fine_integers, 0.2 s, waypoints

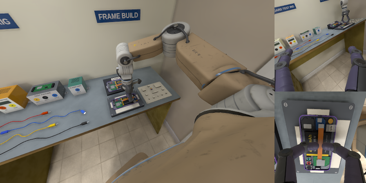R 434 -241 860, 0 -1 -100, -97 26 0, 5, tips 0 -11 130, 0 11 131. L 171 484 979, 72 -69 -7, -69 -68 -25, 126, tips 0 75 146, 0 -74 147. Base. Head -37 45. Camera 87 -46 1332, 56 -42 -71, -60 -80 0
43402,-24113,86037,19119,-24862,70,509,0,-1080,12998,0,1089,13067,17069,48396,97934,18069,-10199,18703,12610,0,7457,14601,0,-7409,14652,0,0,0,-6471,7940

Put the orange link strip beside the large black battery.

43593,-23078,85424,19153,-24894,37,0,0,-817,12858,0,746,12876,17077,48384,97947,18058,-10218,18716,12610,0,7458,14600,0,-7410,14652,10,5,5,-6446,7940
